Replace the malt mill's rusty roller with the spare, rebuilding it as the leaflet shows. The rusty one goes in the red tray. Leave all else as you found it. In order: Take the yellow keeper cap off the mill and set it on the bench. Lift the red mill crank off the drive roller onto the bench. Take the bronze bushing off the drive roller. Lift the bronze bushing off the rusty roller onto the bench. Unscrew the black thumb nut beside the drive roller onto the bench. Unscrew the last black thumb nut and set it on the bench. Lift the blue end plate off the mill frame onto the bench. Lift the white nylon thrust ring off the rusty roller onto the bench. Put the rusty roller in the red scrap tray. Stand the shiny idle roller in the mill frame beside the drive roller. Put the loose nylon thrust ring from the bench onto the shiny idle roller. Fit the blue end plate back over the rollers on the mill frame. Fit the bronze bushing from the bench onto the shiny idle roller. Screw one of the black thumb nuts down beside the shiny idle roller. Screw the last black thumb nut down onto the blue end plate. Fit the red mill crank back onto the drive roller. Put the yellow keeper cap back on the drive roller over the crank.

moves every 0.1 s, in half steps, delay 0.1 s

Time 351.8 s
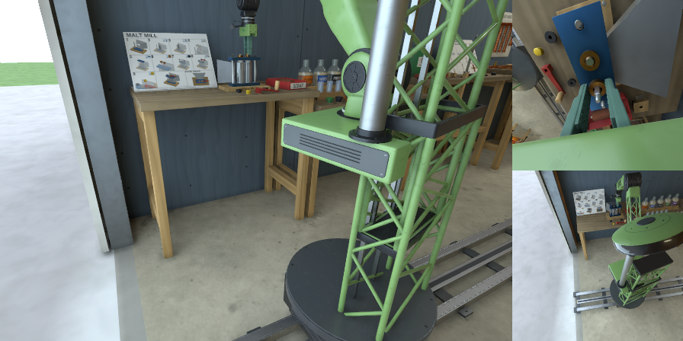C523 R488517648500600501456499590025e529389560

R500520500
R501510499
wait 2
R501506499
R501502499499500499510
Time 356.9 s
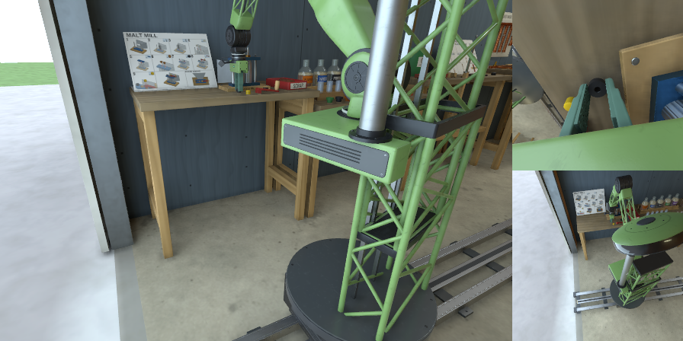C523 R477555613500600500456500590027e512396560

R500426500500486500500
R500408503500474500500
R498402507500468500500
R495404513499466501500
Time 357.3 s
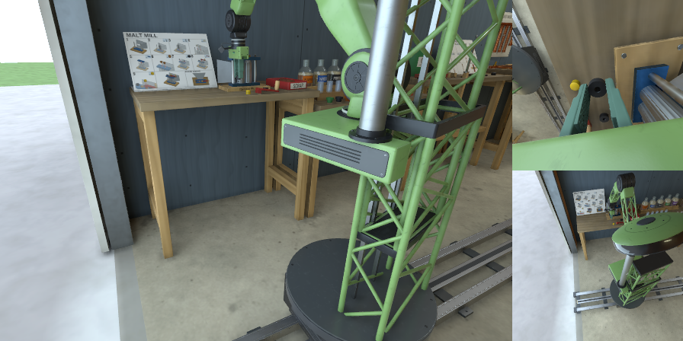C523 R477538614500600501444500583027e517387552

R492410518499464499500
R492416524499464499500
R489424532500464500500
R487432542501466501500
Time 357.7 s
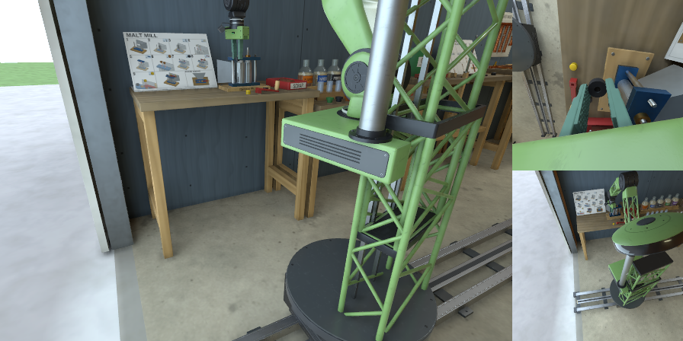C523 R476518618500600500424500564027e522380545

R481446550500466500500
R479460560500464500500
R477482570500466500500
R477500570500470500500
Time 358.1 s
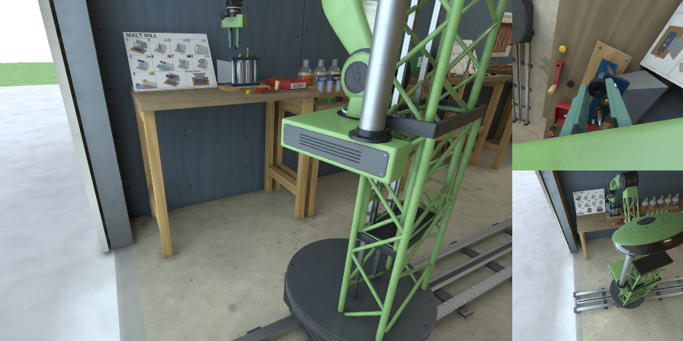C523 R472507630500600500409500541027e523381546

R483524546500476500500
R494534517501484501500
R500522503
hold
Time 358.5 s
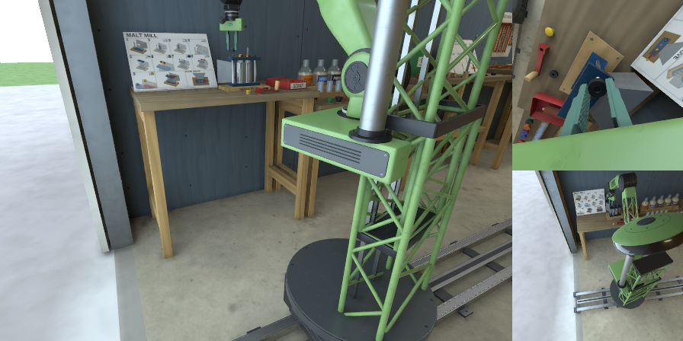C523 R469512638500600500404500526027e520388554

hold
hold
R500506500500498500500
R499510499500494500500
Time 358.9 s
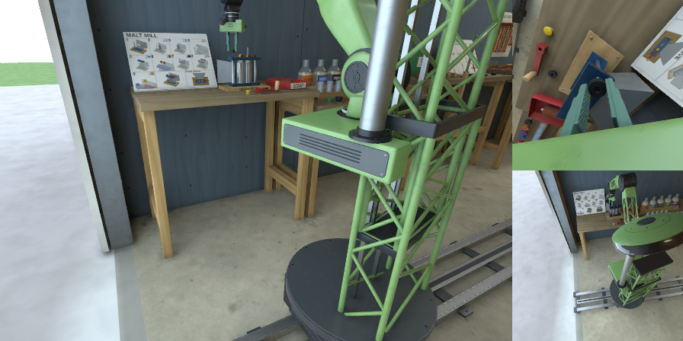C523 R469512639500600500404500526027e520388554

R499510499500488500500
R500506500500482500500
R500506500500480500500
R500506500500480500500
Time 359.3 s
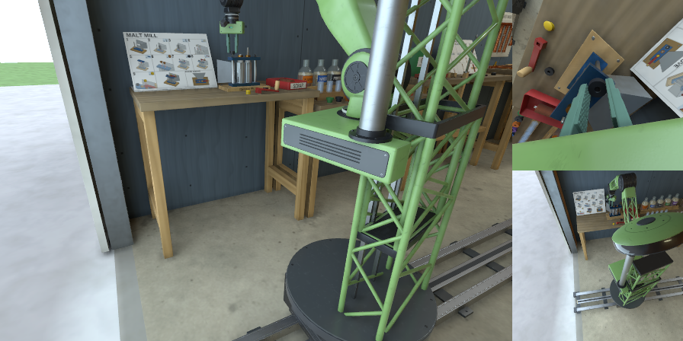C523 R469514639500600500401500516027e519388555

R500508500501486499500
R500510500501492499500
R500508500
hold
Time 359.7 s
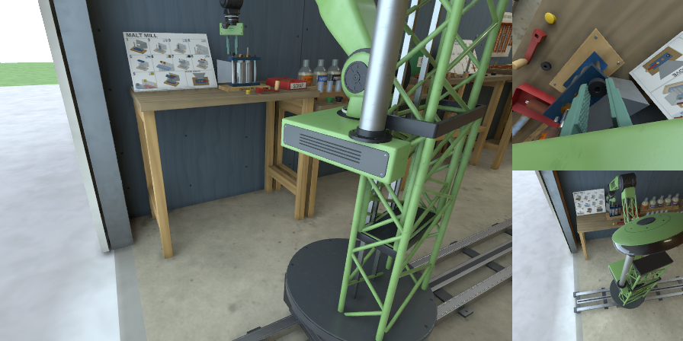C523 R469516639500600501400500507027e519389555

hold
R500504500500534500500
R500504500499568501500
R500504500499580501500
R500504500500582500500
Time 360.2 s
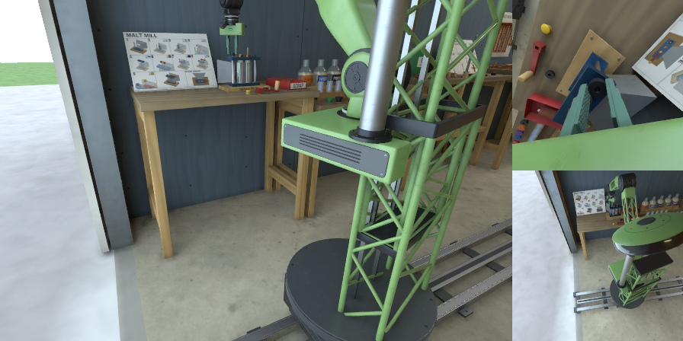C523 R469516639500600500405500531027e519389555

R500504500500582500500
R500504500499582501500
R500504500500582500500
R500504500500582500500
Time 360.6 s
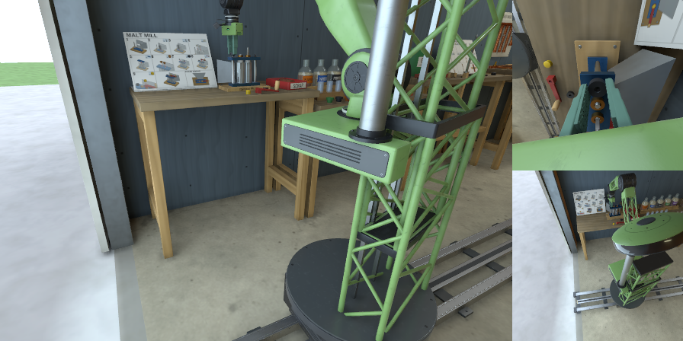C523 R469516639500600500441500580027e519389556

R500502500499582501500
R500502500500582500500
R500502500500582500500
R500502500499582501500
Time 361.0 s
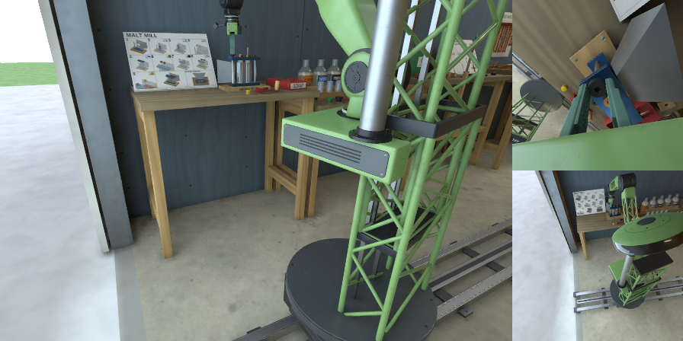C523 R469516639500600500499500600027e519389555

R500502500500580500500
R500502500500580500500
R500502500499582501500
R500502500499582501500
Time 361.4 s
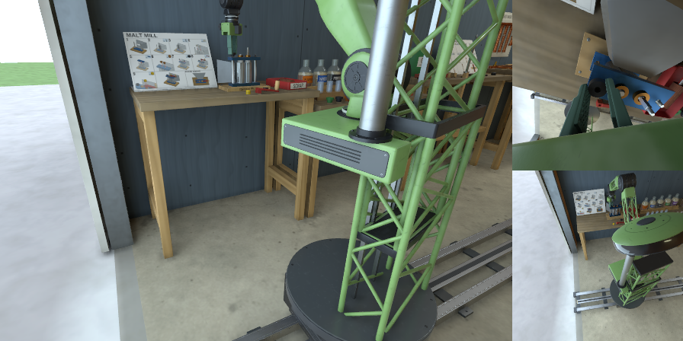C523 R469516639500600500557500582027e519389556

R500502500500580500500
R500502500500580500500
R500502500500580503500
R500502500501582501500
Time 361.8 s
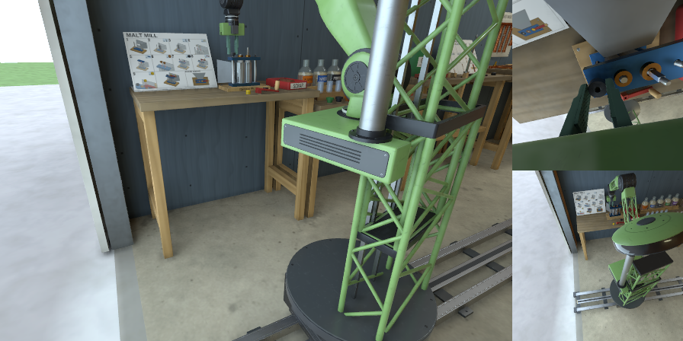C523 R469516639500600500594500534027e519389556

R500502500500582500500
R500502500499580501500
R500502500500580500500
R500502500500580500500
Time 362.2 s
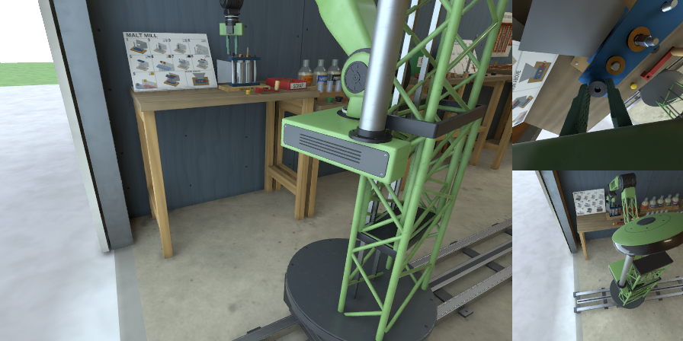C523 R469516639500600500596500473027e519389556

R500502500501580501500
R500502500500580500500
R500502500500580500500
R500502500501580501500
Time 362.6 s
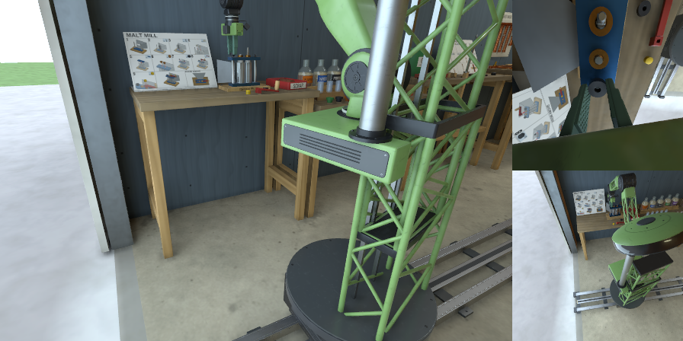C523 R469516639500600500563500422027e519389556

R500502500500580500500
R500502500500580500500
R500502500501580501500
R500502500500580500500
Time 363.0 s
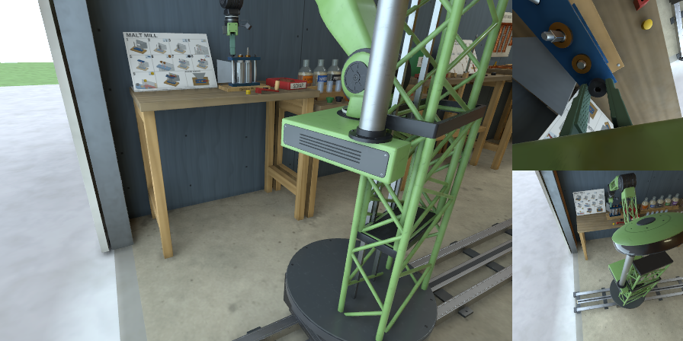C523 R469516639500600500506500400027e519389556

R500502500500580500500
R500502500500580500500
R500502500500576500500
R500502500500546500500
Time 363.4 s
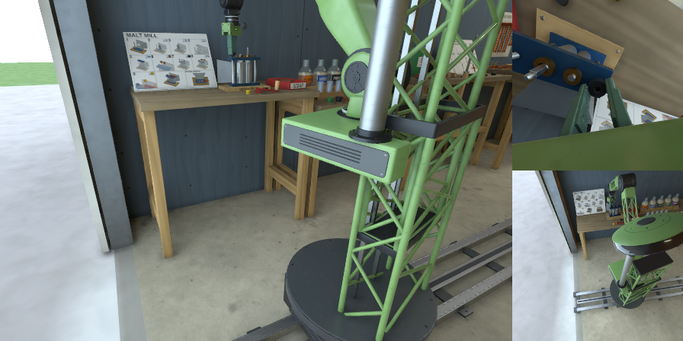C523 R469516639500600500447500415027e519389556

R500500500500514500500
hold
R500500500500500500500
R500502500500500500510
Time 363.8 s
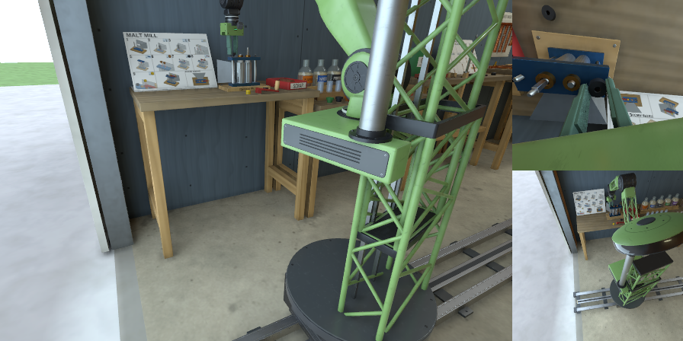C523 R469516639500600500431500428027e519389556

R500502500500500500505
hold
hold
R500498500500494500500
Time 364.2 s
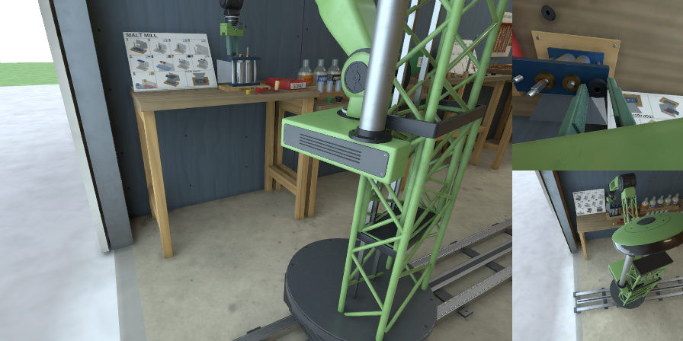C523 R469516639500600500431500428032e519389556

R500498500500466500500
R500498500500436500500
R500498500500424500500
R500498500500422500500
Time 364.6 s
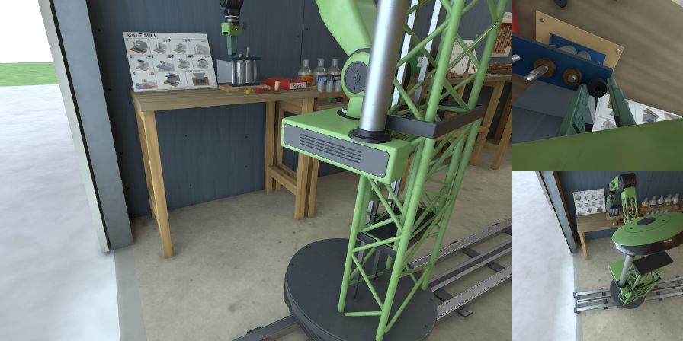C523 R469516639500600500458500409032e519389556

R500500500500422500500
R500500500500422500500
R500500500500420500500
R500500500500420500500
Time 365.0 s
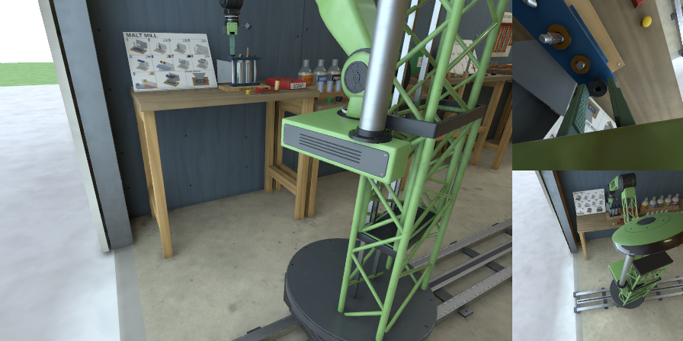C523 R469516639500600500517500402032e519389555

R500500500500422500500
R500500500500422500500
R500500500500422500500
R500500500500422500500
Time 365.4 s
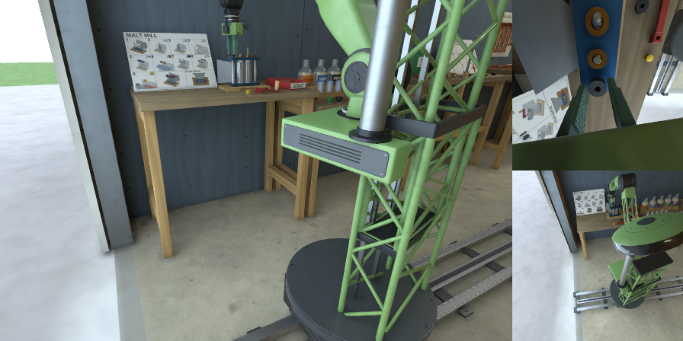C523 R469516638500600500571500429032e519389555

R500500500500420500500
R500500500500420500500
R500500500500422500500
R500500500500422500500
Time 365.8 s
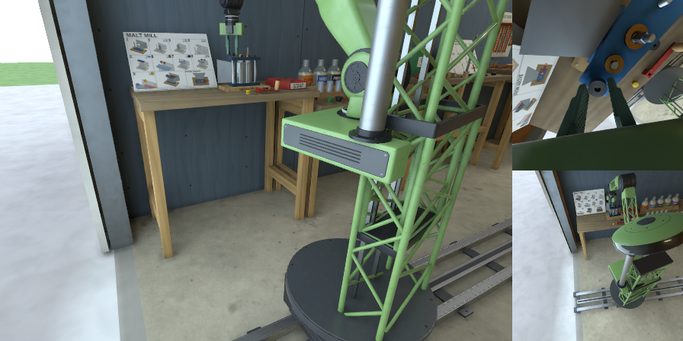C523 R469516639500600500598500483032e519389555

R500500500500422500500
R500502500500422500500
R500500500500420500500
R500500500500420500500
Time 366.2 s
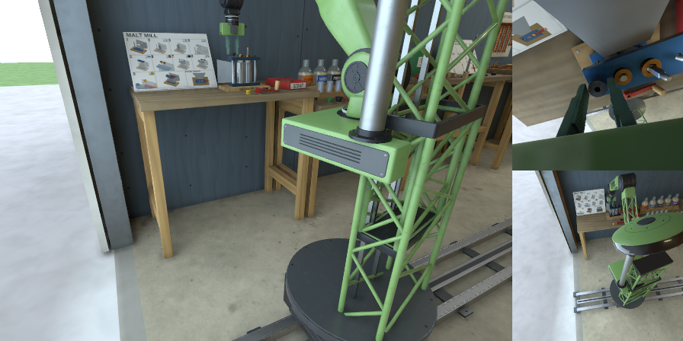C523 R469516638500600500591500542032e519389555

R500500500500422500500
R500500500500422500500
R500500500500422500500
R500500500500422500500
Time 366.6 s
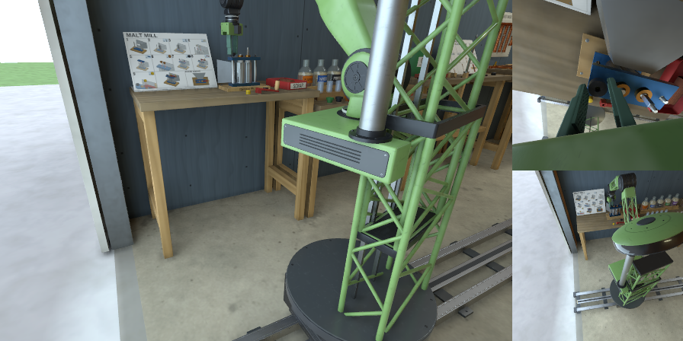C523 R469516638500600500550500586032e519389556

R500500500500420500500
R500500500500420500500
R500500500500422500500
R500500500500422500500
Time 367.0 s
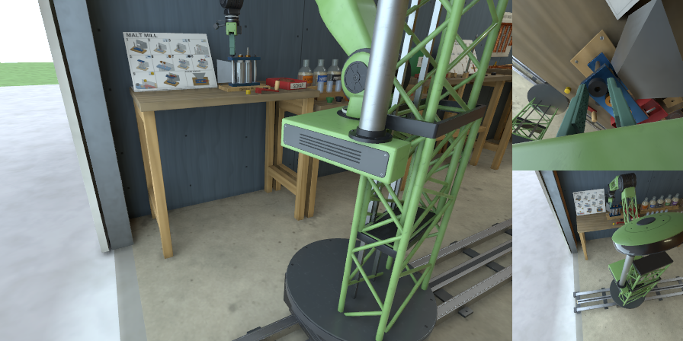C523 R469516638500600499492501600032e519389556

R500500500501422499500
R500500500501422499500
R500500500500422500500
R500500500500420500500
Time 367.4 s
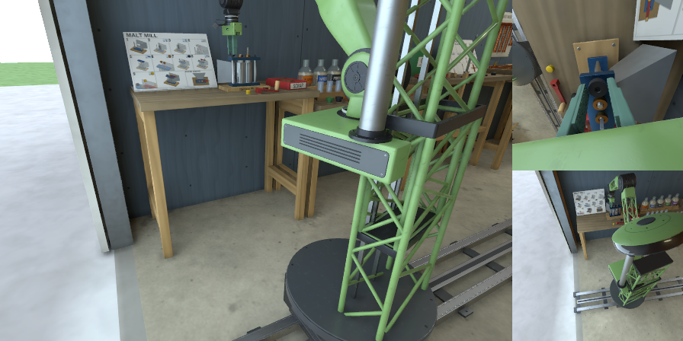C523 R469516638501600500437500577032e519389555

R500500500500420500500
R500500500500422500500
R501500501500422500500
R500500500500422500500
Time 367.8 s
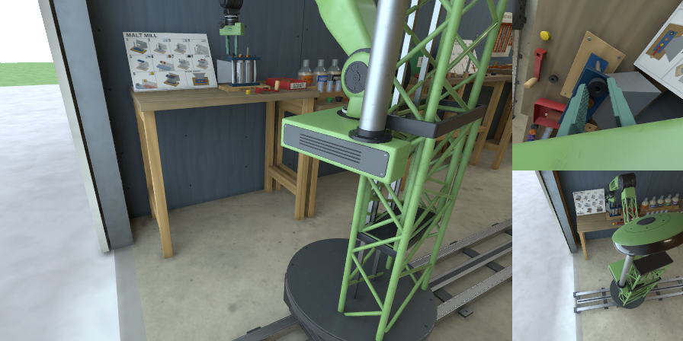C523 R469516639501600500404501527032e519389555

R500500500500422500500
R500500500500430500500
R500500500500462500500
R500500500500490500500
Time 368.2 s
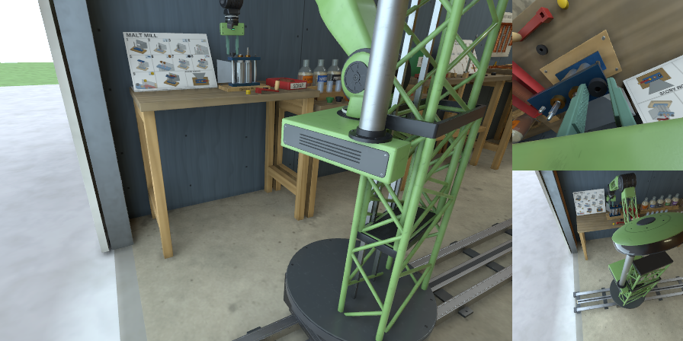C523 R469516639500600500403500474032e519389555

hold
hold
R500500500500500500468
hold
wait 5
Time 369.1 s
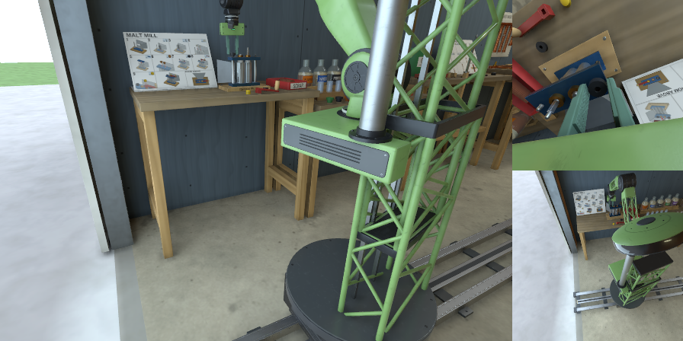C523 R469516639500600500404501472028e519389555

hold
R500500500500510500500
R500500500500540500500
R500500500500568500500
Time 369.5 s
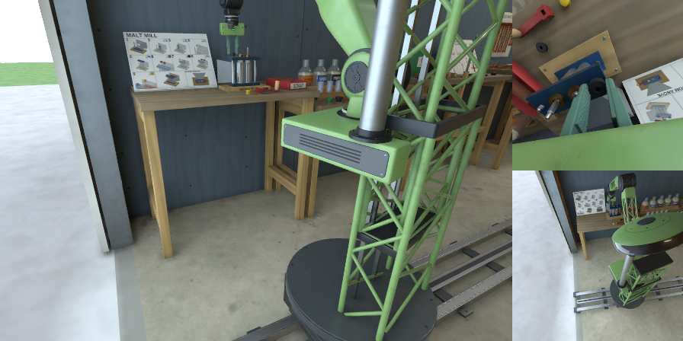C523 R469516639500600500403500475027e519389555

R500500500500578500500
R500500500500578500500
R500500500500578500500
R500500500500580500500
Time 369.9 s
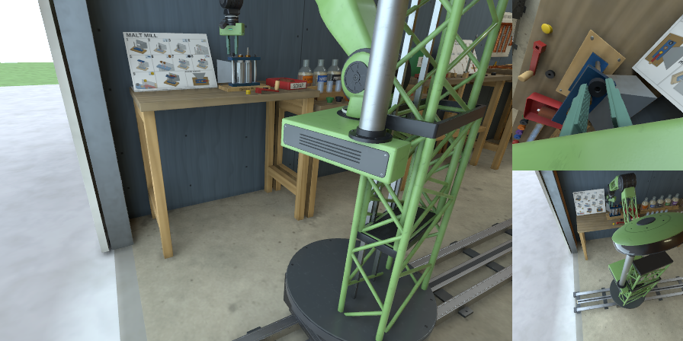C523 R469516639500600500405500530027e519389555

R500500500500580500500
R500500500500578500500
R500500500500578500500
R500500500500578500500
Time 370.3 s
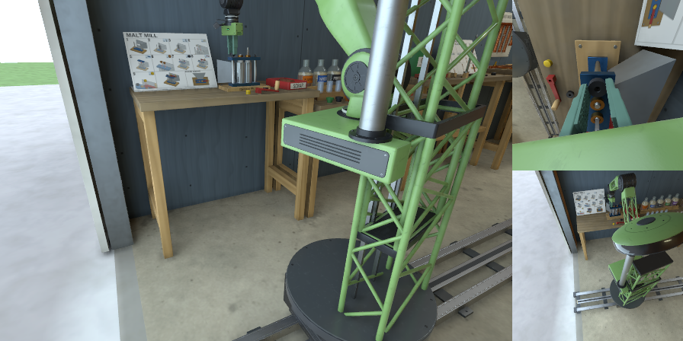C523 R469516639501600500439500580027e519389556

R500500500500578500500
R500500500500580500500
R500500500500580500500
R500500500500578500500
